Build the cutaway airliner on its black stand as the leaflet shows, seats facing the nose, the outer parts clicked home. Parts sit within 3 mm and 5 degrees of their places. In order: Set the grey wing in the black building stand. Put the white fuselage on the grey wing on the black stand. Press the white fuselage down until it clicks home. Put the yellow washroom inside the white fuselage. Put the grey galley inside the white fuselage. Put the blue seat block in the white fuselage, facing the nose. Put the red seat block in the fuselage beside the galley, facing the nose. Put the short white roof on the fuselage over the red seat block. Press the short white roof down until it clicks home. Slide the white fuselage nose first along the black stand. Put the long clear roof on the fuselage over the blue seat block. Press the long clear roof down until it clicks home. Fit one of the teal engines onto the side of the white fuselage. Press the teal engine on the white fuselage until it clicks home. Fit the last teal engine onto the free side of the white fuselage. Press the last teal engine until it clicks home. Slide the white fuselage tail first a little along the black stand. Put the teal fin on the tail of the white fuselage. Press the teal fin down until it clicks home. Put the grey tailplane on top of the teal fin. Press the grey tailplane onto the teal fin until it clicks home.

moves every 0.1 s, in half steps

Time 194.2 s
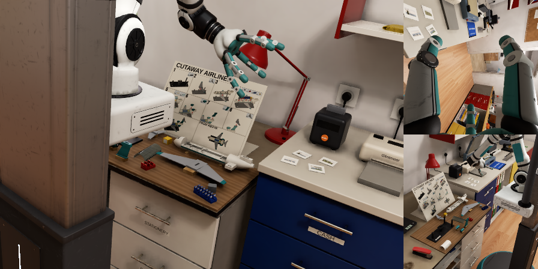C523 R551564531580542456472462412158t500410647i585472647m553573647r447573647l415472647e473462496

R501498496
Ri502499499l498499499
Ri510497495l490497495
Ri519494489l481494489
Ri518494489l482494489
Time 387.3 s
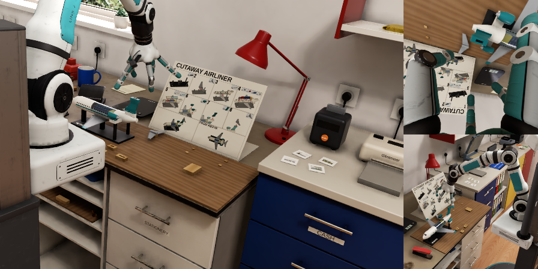C523 R467605610511594533456475586096t500439647i613463629m532544647r469543647l390464631e432498503

R519530518502442474500t500508500m493491500r507490499
R519532518496438475500t500508500m493490495r507490494
R519534518494438475500t500509500m493490491r507490490
R519534518494438475500t500510500m493491489r506491488
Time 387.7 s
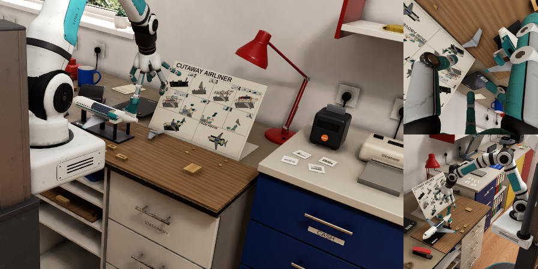C523 R471612615512593536418489556069t500449647i613463629m523531641r478531640l390464631e435501509

R518534515492438474500t500511497m494492490r506492491
R518536515492438476500t500511493m494492494r506492495
R516536515492438476500t500511490m494491497r506491498
R516538513490440476500t500511489m494492499r504495499
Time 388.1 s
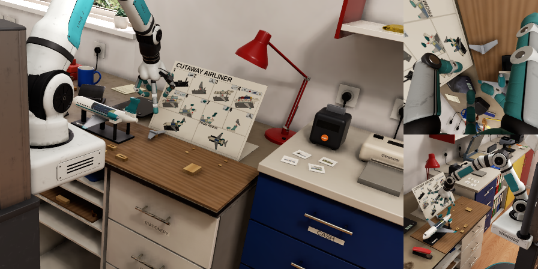C523 R474621619513593535401509513044t500463639i613463629m516522633r485521633l390464631e438505516

R514536513485442481500t500511492m496495499r503495499
R512536510478444486500t500510495m497496499r503496499
R512534510475448492500t500508499r502497500
R510534510474450496500t500506500
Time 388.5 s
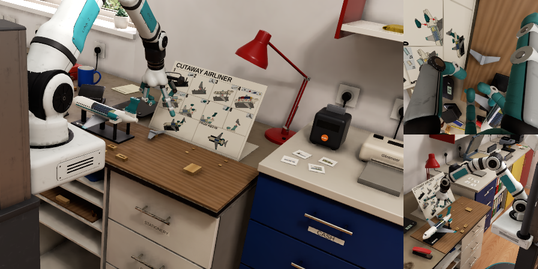C523 R477629622509597524406516470029t500475633i613463629m512517633r488517632l390464631e442513525

R509534508474450498500t500505500
R509536508474450500500t500503498m499499499r501499499
R509540508475450502500t500507495i498501502m496495496r504495496l500500499
R507544505479450502500t500501500i500500499m500499500r501499500l498499498
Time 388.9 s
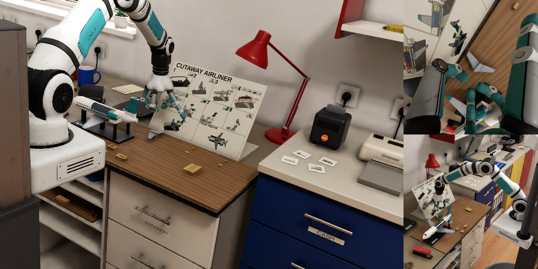C523 R479638623503600507425506435020t500481630i612464630m510515631r490515631l391464632e446524535

R506546503485452504500t500504498i498500501m498496498r503496498l499500499
R504546501491456503500t500498503i501499498m502502502r498502502l496499496
R502540500496470501500
R500532498498484500500m502503502
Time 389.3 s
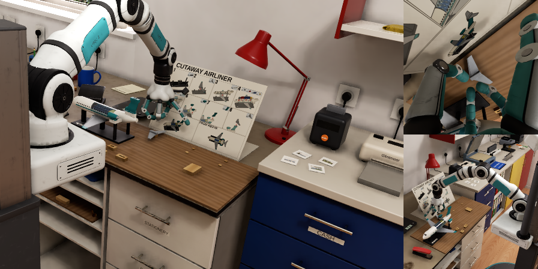C523 R479648624500600500445500416022t500480632i612463629m511515632r489515632l391465632e448533541

R500518498500494500500i501500500r499502501l498499498
hold
hold
Rl496499496
hold
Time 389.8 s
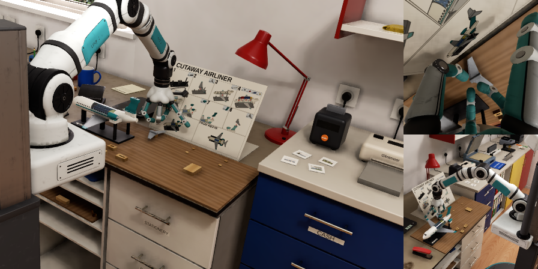C523 R479650624500600500447500415024t500480633i613463629m512516632r488516633l391465633e449535541

hold
Rl498499498
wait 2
R503506480498498498500l496499496
R504516466496498497500
R491528472
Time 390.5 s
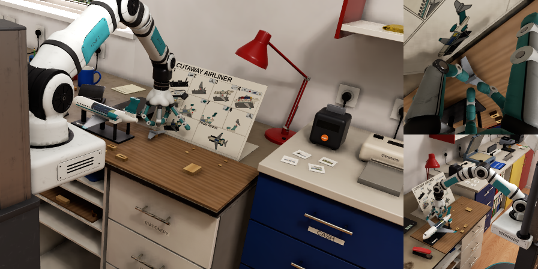C523 R480652620501600499447500415024t500480633i613463629m512516632r488516633l391464632e449534541

R478534484l497499498
R479532492
R491524494l496499496
R498516498l498499498
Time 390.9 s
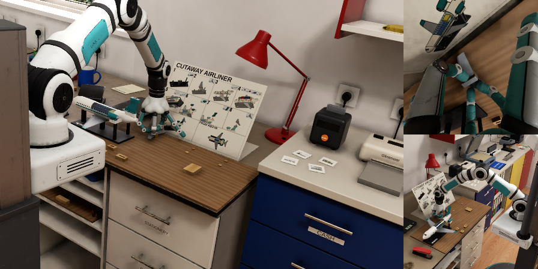C523 R476659619501600498447499415024t500480633i613463629m512516632r488516633l388464630e448535542

R500508498
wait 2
Rt500503500m498497500r501497500
Rt500504500m497496500r502496500
hold
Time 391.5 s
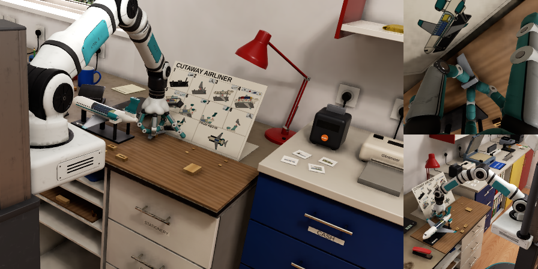C523 R476660619501600499447500415020t500483632i613463629m511515633r490515632l387463629e448536542

Rt500504501m497496500r502497501
Rt500504501m497496500r502497501
Rt500504501m497496500r502497501
Rt500499500m500500499r501499500
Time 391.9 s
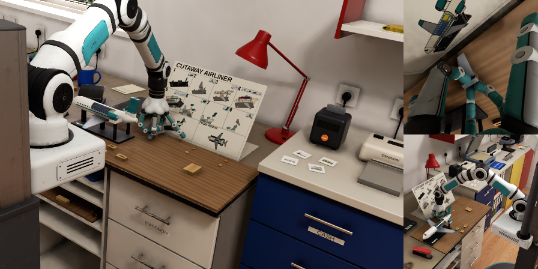C523 R476660619501600499447500415012t500486633i613463629m508511634r491512633l387463629e448536542

Rt500502498m498498497r501499498l501501501
Rt500505496i497501503m497496496r503497497l504502504
Rt500507495i493502506m496495496r503496496l506502505
R501498496t500506496i493503506l506502505
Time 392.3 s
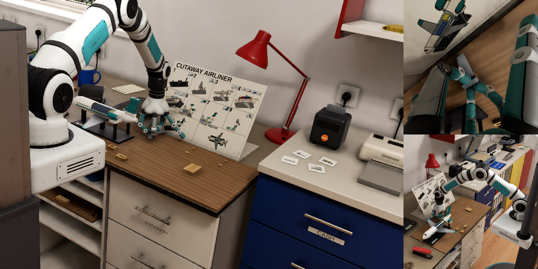C523 R476660619501600499447499415011t500487632i610464632m508511632r492512632l390465632e448536542

R501490496i493502506m497494496r503495496l506502505
R502482498i494502505l506502505
R504476499i494502505r502495497l506502505
R512470500m498494496l506502504
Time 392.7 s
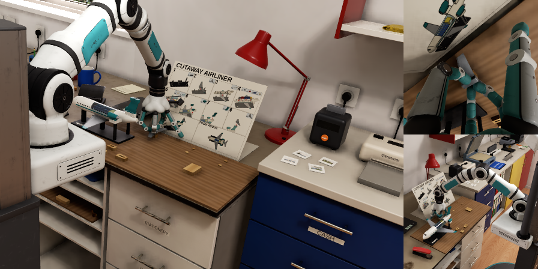C523 R477657619501600498447499415011t500487632i602467638m507511632r493512631l397467638e448535542

R524464504
R528464505
R524468502l504501502
R516476501m499494496l505502503
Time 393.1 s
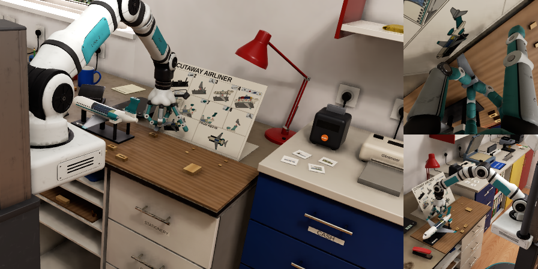C523 R482650620501600498447499415011t500487632i600468640m507511632r493512632l402468641e449533540

hold
Rl505501503
hold
hold
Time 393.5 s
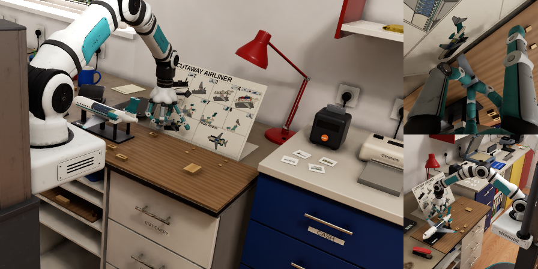C523 R483649620501600498447499415010t500487632i600468640m507511632r493511632l408470644e450533540

R500476498
R501452496502500498500r501494497
R497430493509500497500
R493418491515500496500
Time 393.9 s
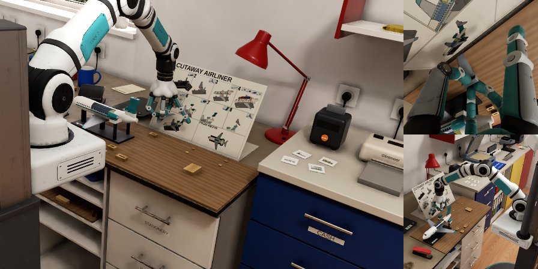C523 R482640620502600501447502415010t500487632i600468640m507511632r493511632l409470645e448527536

R488404486517500497500
R481400479513500498500
R466408464506502501500
R452422451499502506500m500493496r500494496
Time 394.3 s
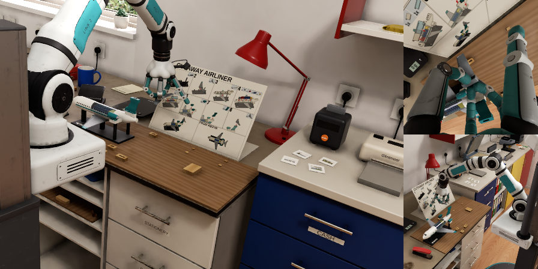C523 R478620615504599511447511416010t500487632i600468640m507511632r493511632l409470645e442512523

R439448441490502508500
R434472436482500511500
R439492441482500511500
R450502451488500508500
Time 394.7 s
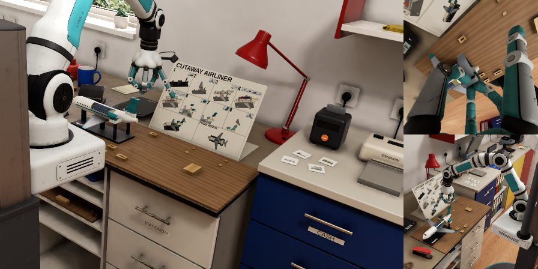C523 R464613603497600501446500416011t500486632i600468640m508511632r492511632l409470645e437505515

R466506464
R480508476
R490506488
R497502495498500500500
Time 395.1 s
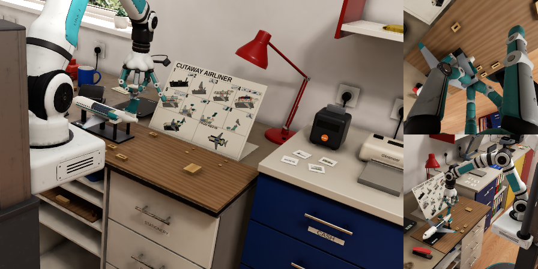C523 R459615597496600499446497416011t500486632i600468640m508511632r492511632l409470645e435503512

hold
hold
hold
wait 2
R503500496496500499500
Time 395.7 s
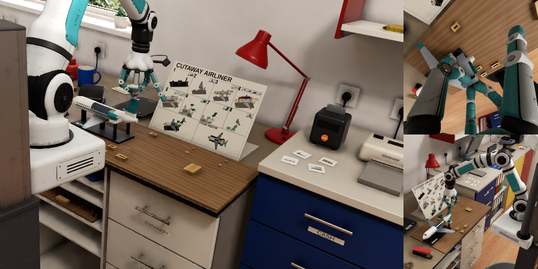C523 R459615598496600499446497416011t500486632i600468640m508511632r492511632l409470645e435503513

R502502498494500499500
R500506498496500499500
R498508498
R501506496
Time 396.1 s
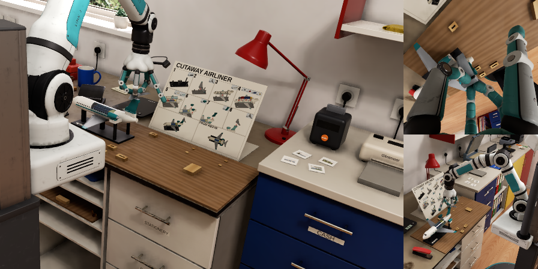C523 R459616598497600495446494416011t500486632i600468640m508511632r492511632l409470645e435504515

R500504498
Rm500494497r499494496
R502500500
R501500496
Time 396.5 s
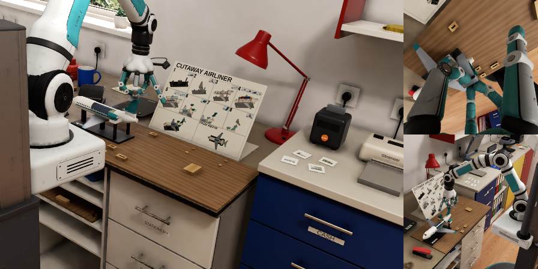C523 R459617598497600495446494416011t500486632i600468640m508511632r492511632l409470645e435504515

R499500494
R499502496
R500502498
R500504498
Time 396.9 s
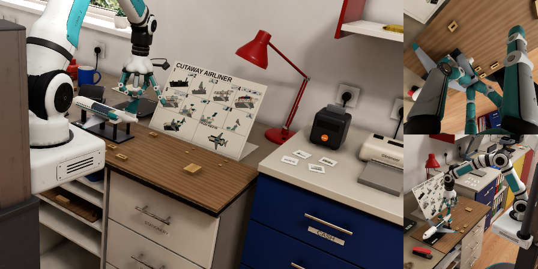C523 R459618597497600496446494416011t500486632i600468640m508511632r492511631l409470645e435505515

hold
R500500498
hold
hold
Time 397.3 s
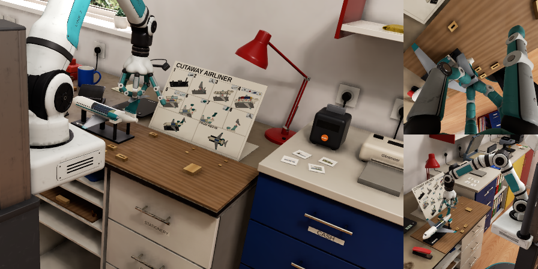C523 R459618598497600495446494416011t500486632i600468640m508511632r492511631l409470645e435505516

R501508496
R501516496t500507495m501494497r499494497
R501520496
R501526496
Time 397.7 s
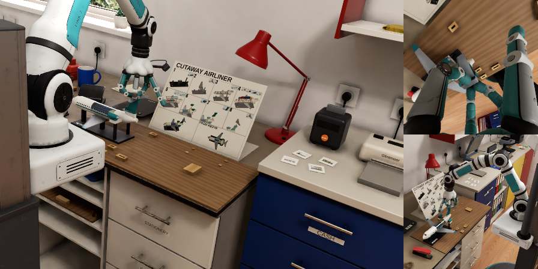C523 R459619598497600496446495416011t500487630i600468640m508511632r492512631l409470645e436505516

R501530496t500506497m496495496r503495497
R501532496
R501532496
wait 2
R499522496
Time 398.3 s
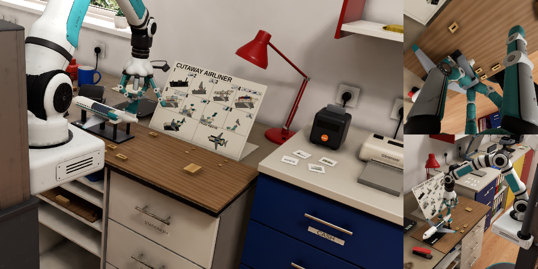C523 R459620598497600497446496416012t500488629i600468640m508512631r492513630l409470645e436505516

R499512496
R499504496
R499498496
hold
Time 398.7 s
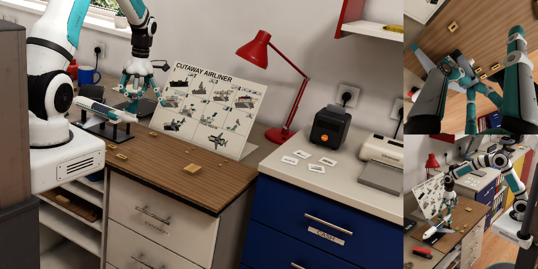C523 R459619598497600496446495416011t500487631i600468640m507512632r492512631l409470645e436505516

hold
Rt500504498m498495497r502496498
R501500496t500501499m499498499r501499499
Rt500499500m500501500r500501500
Rm501501500r499501500
Rt500499500
Rt500498500m501501500r499501500
Rt500496500m502503500r498503500
Rt500491501i504499497m505506500r494507500l493498496
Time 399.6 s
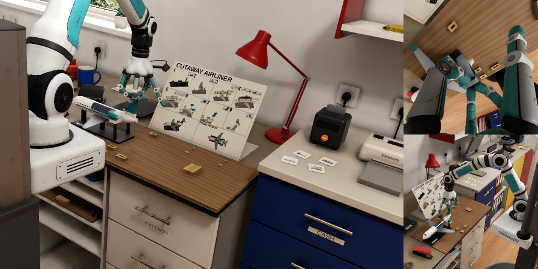C523 R459619597497600496446494416016t500485630i600468640m509514632r491514631l409470645e436505516

Rt500487502i506498495m506507500r493508501l488496493
Rt500486502i509497492r495506501l484495489
Rt500488503i509497492l487496490
Ri508497493m502502501l490497491
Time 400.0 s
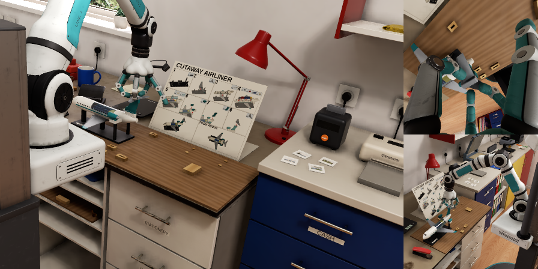C523 R459619597497600496446495416035t500472630i609465633m514520632r485521632l393465634e436505516

Rt500494504l493498494
Rt500496504
Rt500497504
Rt500498505
R500502498
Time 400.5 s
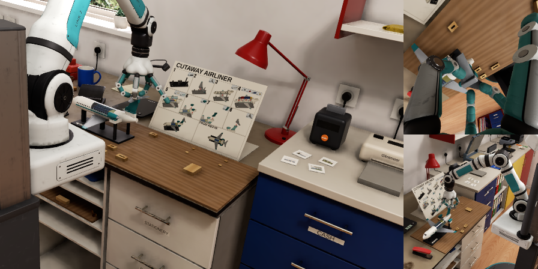C523 R459619597497600496446495416036t500472632i612463629m515521633r485521632l387463629e436505516

R500496498t500498504
R499490496
R501480496t500499503
R503470494t500501500
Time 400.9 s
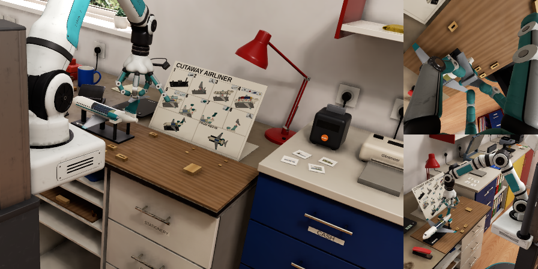C523 R459617597497600496446494416037t500471636i612463629m515521633r485521632l387463629e435504515

R511468486505504497500t500503498
R517474474513508494500t500503497
R520480469522510492500
R520484469528510489500
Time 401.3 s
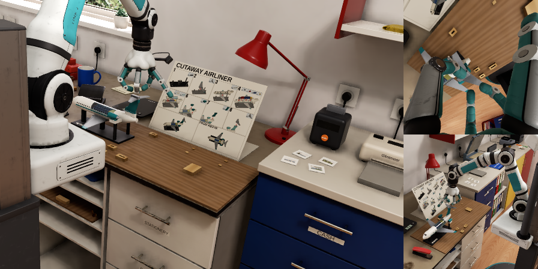C523 R462611594501600505442504419035t500474633i612463629m515521633r485521632l387463629e434499506

R519488471530512489500
R520488469530514491500
R529484460526520492500
R539480448521528496500
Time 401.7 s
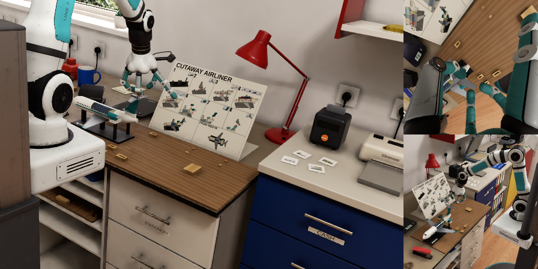C523 R467609587510596526434525429035t500474633i612463629m515521633r485521632l387463629e430494491

R549476438510534502500
R557474431499538504500
R554478436499534504500
R544484445502526502500
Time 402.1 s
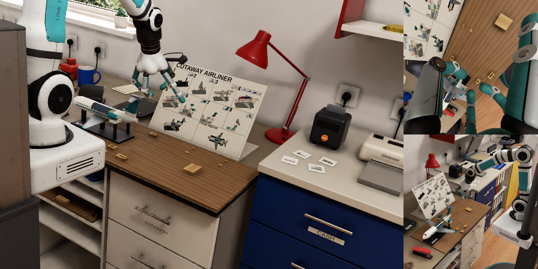C523 R479604574515595527418527450035t500474633i612463629m515521633r485521632l387463629e427491480

R534492455502518500500
R524498468502510498500
R513500484
hold
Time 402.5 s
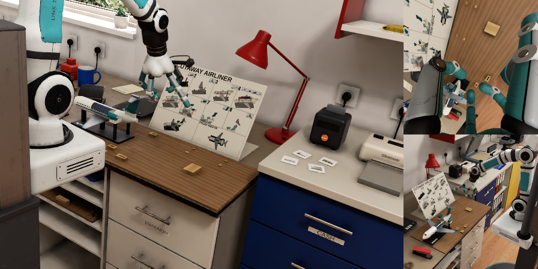C523 R484603567517595527414528458035t500474633i612463629m515521633r485521632l387463629e426491477

hold
hold
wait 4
R501498496
hold
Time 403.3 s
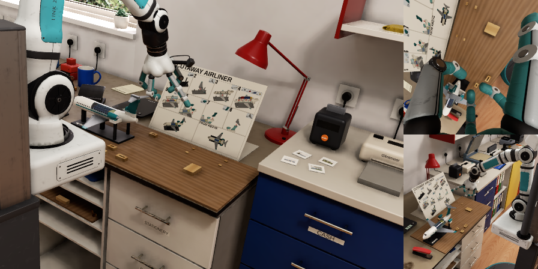C523 R484603567517595527414528458035t500474633i612463629m515521633r485521632l387463629e426491477

hold
hold
hold
hold
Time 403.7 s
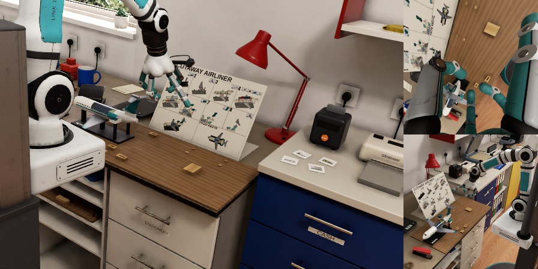C523 R484603567517595527414528458035t500474633i612463629m515521633r485521632l387463629e426491477

hold
hold
hold
hold
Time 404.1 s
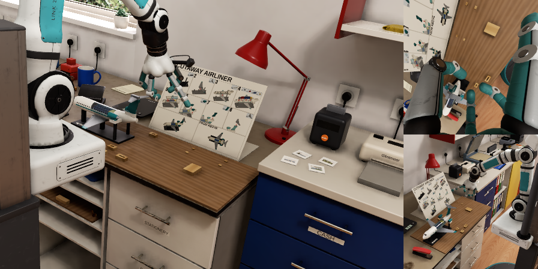C523 R484603567517595527414528458035t500474633i612463629m515521633r485521632l387463629e426491477

done
